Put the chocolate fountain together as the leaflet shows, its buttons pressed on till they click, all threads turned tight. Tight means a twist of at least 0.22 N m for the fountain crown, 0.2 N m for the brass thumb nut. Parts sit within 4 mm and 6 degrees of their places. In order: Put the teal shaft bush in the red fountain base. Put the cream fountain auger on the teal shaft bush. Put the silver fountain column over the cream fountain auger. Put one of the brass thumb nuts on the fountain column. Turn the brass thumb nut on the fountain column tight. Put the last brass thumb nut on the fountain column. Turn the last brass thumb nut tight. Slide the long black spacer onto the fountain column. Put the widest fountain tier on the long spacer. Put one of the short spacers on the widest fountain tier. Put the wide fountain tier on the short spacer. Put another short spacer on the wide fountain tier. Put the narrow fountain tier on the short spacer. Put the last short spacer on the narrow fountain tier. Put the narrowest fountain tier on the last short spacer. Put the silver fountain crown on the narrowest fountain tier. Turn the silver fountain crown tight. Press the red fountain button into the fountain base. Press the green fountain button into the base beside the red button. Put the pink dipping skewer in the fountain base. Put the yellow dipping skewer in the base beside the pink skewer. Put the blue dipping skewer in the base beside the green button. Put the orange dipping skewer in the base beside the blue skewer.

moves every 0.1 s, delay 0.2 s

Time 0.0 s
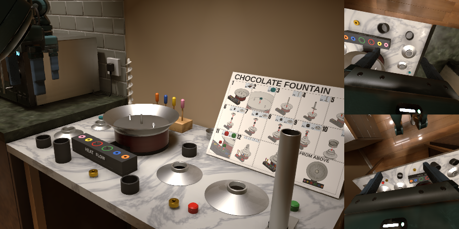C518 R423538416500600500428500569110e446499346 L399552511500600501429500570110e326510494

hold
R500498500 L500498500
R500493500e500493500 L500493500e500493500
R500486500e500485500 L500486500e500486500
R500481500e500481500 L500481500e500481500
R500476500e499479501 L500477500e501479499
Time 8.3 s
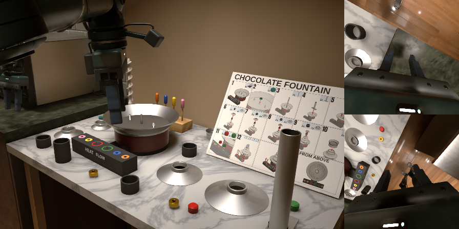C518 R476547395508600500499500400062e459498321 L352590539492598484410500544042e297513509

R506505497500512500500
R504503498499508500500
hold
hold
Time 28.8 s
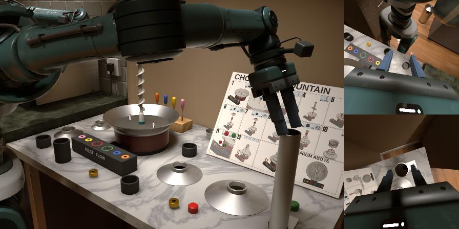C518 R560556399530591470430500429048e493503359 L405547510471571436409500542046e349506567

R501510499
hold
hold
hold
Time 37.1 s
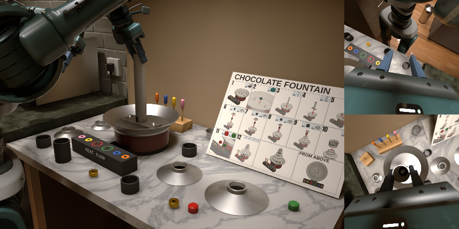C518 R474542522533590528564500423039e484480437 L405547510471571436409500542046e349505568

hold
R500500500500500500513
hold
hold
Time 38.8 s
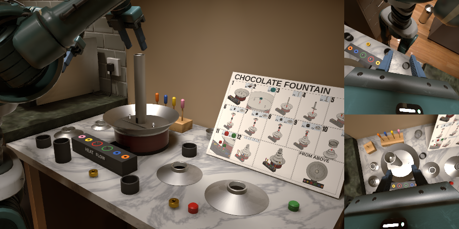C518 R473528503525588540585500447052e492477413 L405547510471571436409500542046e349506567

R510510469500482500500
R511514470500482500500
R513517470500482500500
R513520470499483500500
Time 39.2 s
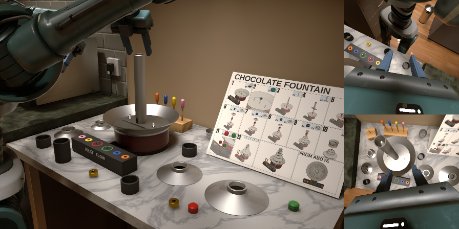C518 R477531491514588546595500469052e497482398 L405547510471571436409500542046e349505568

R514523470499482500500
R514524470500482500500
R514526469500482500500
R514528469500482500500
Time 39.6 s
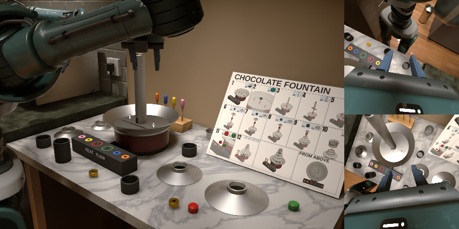C518 R484542476500588548600500499052e500498375 L405547510471571436409500542046e349505567

R514530469500482500500
R514532468500482500500
R514534468501482500500
R514535468501481500500
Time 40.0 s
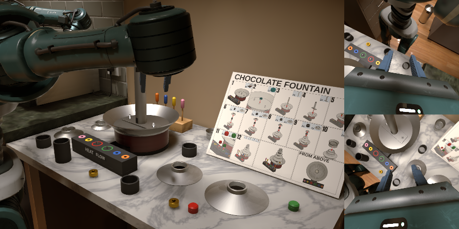C518 R490555462487587547597500526052e495510360 L405547510471571436409500542046e349505568

R513536469501481501500
R512537470501482501500
R511537470501482500500
R511536470501482500500
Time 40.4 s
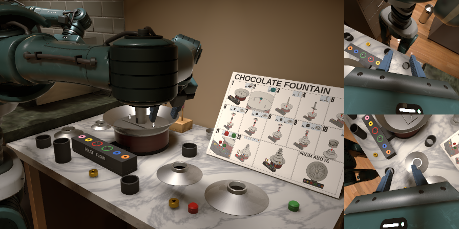C518 R495569450475586544587501549052e491516353 L405547510471571436409500542046e349505568

R511536469501482501500
R510536470501481501500e501504501
R510535471501482501500e504504505
R510534472501483501500
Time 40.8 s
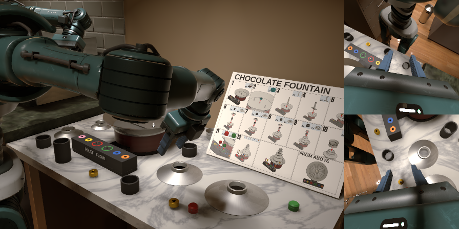C518 R501587434461585536568500573052e489520350 L405547510471571436409500542046e349505568

R508529476501485501500
R506522482500489501500
R504514489500493500500
hold
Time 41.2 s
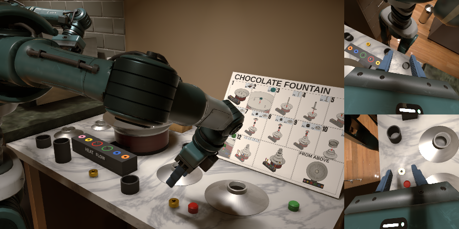C518 R504600424452583528551500586052e491523352 L405547510471571436409500542046e349505568

hold
hold
hold
hold
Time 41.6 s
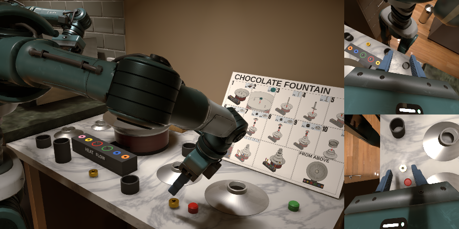C518 R505601423452584527549500587052e491523353 L405547510471571436409500542046e349505567

R500500501
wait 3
R498510501500500500483
R495520502
R494524502
R495523503
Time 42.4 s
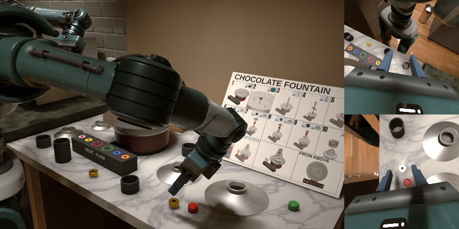C518 R504604423452584527549500587043e492524354 L405547510471571436409500542046e349505568

R496520503
R496516502
R497509501
hold
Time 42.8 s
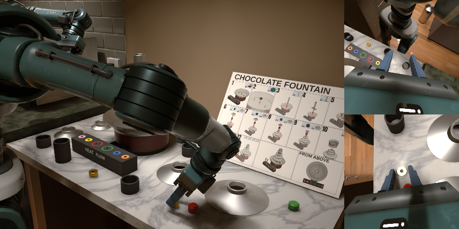C518 R502614425452584527549500587035e493528357 L405547510471571436409500542046e349505568

R500500500
hold
R501500500500500500465
hold
hold
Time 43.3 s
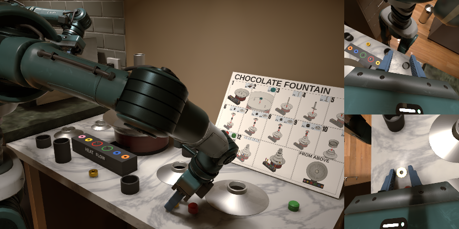C518 R501615425452584527549500587035e493528357 L405547510471571436409500542046e349505567

hold
R499498501
R498486504
R497473509500501500500
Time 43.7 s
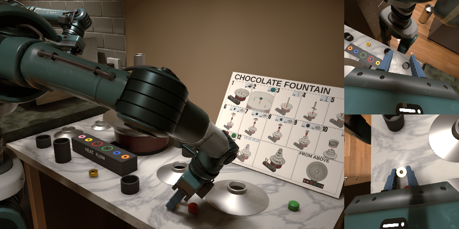C518 R501615425452584527549500587025e493528357 L405547510471571436409500542046e349505567

R494467523500502500500e502488501
R491467535500503501500e508489511
R489469542500504501500
R488472544500504501500
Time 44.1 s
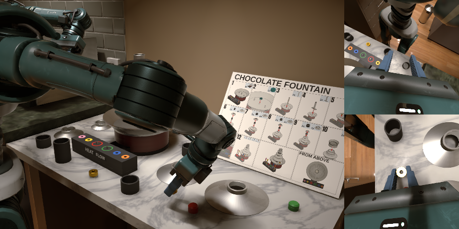C518 R500606430453584528550500586025e493525356 L405547510471571436409500542046e349505568

R489474546501504500500
R490476547501504500500
R490478548500505500500
R490480549500505500500
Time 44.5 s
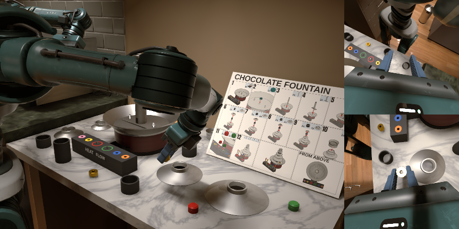C518 R495593449454583530555500583025e498522365 L405547510471571436409500542046e349506567

R490482550500505499500e511492538
R491485550500505499500e509491541
R491489551500505500500e507494544
R491492553501505500500e504497545
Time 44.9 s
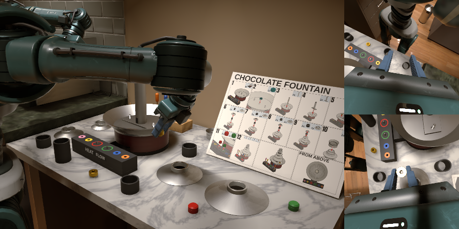C518 R490583474457584533562501579025e505518385 L405547510471571436409500542046e349505568

R491496552501504499500e501499547
R492499552500504499500e498501548
R493505547500504500500e496504544
R494510540501503500500e494505537
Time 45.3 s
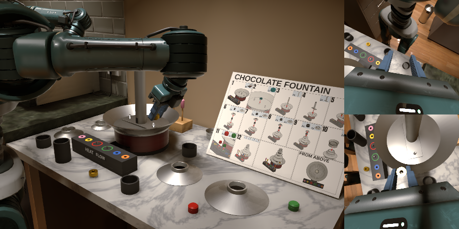C518 R486580497459584536567500574025e505517406 L405547510471571436409500542046e349505568

R497515524
R499517509
R500512501
hold
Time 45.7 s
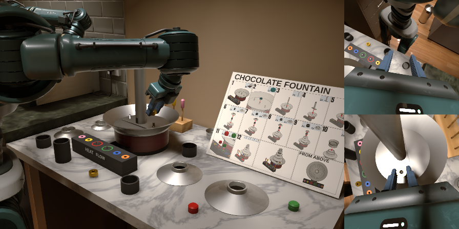C518 R484584511460584538569500572025e503520417 L405547510471571436409500542046e349506567

hold
R502503499
R503506499
R502507499
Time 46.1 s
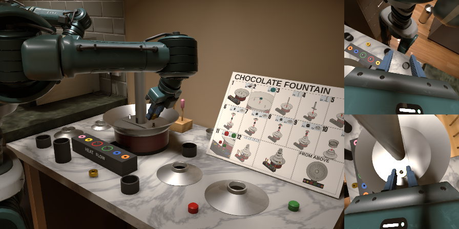C518 R484587512461584538569500572025e503522418 L405547510471571436409500542046e349506567

R501507499
R500508500
R500508500
R500506500
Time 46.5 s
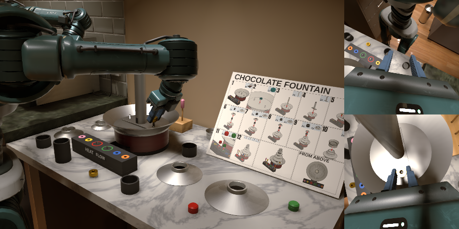C518 R485591511460584538569500572025e503524418 L405547510471571436409500542046e349506567

hold
hold
hold
R500499500500501500510
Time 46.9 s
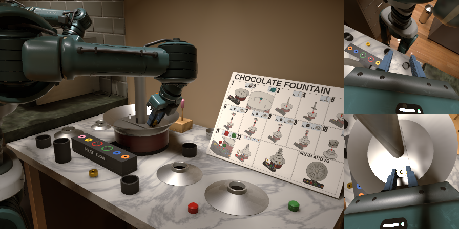C518 R485593511461584538569500572025e503525418 L405547510471571436409500542046e349506567

R500499500500501500507
hold
hold
R500500500
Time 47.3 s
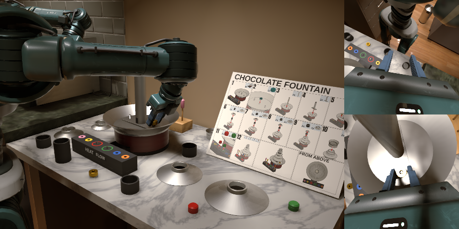C518 R485592511461584539570500571032e503524418 L405547510471571436409500542046e349506567

R500498500499500500500
R503497497
R508498491
R510499492
R508500499
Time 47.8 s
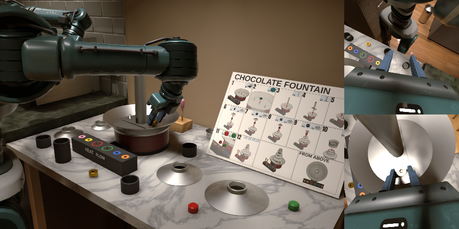C518 R486592510461584538570501571032e503524416 L405547510471571436409500542046e349506567

R499501509
R485501519
R480499519501500499500
R485500506
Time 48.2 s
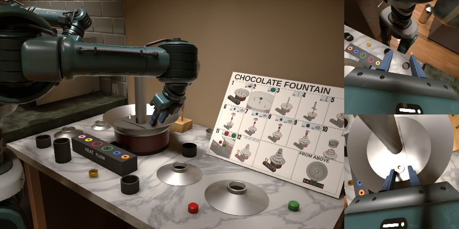C518 R485592512460584537570501572033e503525420 L405547510471571436409500542046e349506567

R497500490
R513500479
R519500482
R515501495
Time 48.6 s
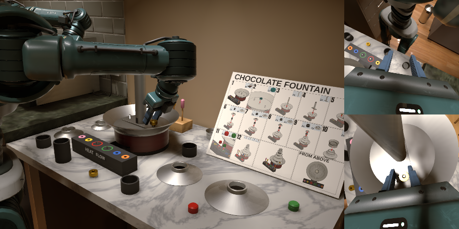C518 R484592510461584538570499572033e503524417 L405547510471571436409500542046e349506568

R503500510
R487500520
R481500518
R485500505e499494506
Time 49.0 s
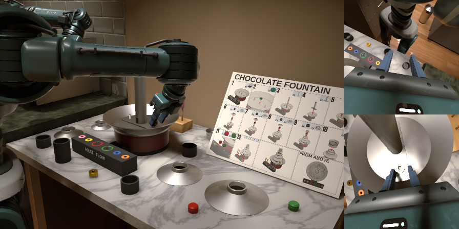C518 R485592512461584537569501572033e503525419 L405547510471571436409500542046e349506567

R496500490
R513500480
R519501481
R515501494
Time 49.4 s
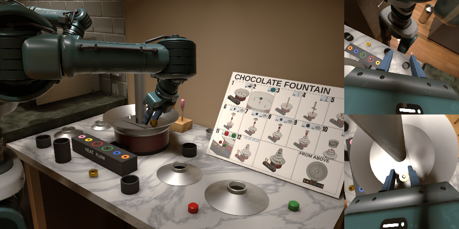C518 R484592511462584538570499572033e503523417 L405547510471571436409500542046e349505568

R503500510
R487500521
R481500518
R485499505
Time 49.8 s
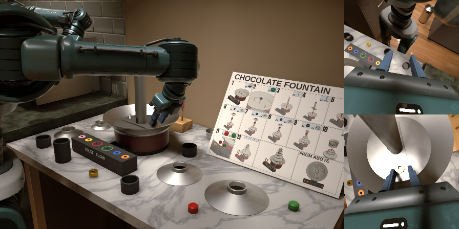C518 R486592511461584537569501572033e503524417 L405547510471571436409500542046e349505567

R497500490
R513500480
R519501482
R515501494
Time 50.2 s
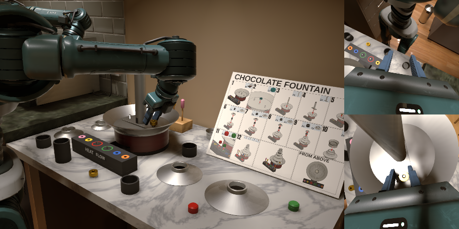C518 R484592511462584538570499572033e503524417 L405547510471571436409500542046e349505568

R503500509
R487500521
R481500518
R485499505
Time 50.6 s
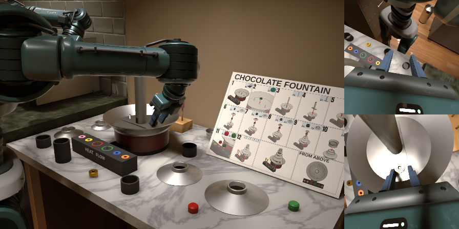C518 R485592512461584537569501572033e502525419 L405547510471571436409500542046e349505567

R497500490e503493492
R513500480e505495482
R519501482 Le500502500
R515501494
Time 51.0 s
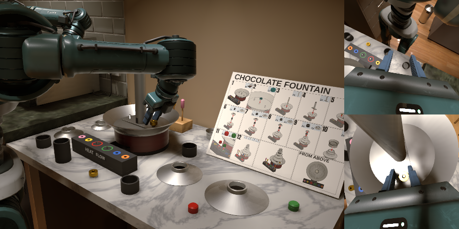C518 R484592511462584538570499572033e503523417 L405547510471571436409500542046e349505568

R504500509
R487500521
R481500518
R485500505
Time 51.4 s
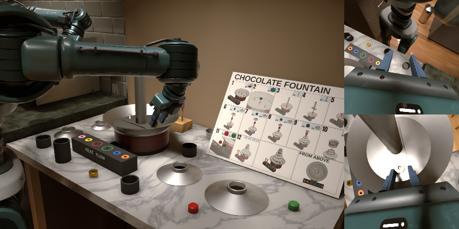C518 R485592512461584537569501572033e502525419 L405547510471571436409500542046e349506568

R497500490
R513500479
R519500482
R515501495
